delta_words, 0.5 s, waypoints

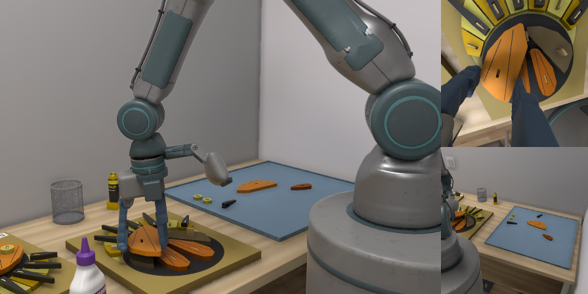R -120 411 911, 10 99 2, 98 -10 20, 61. Base. Camera 472, 0 24 97, 100 0 0

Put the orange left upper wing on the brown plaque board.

R down 8 close 10 B500500500
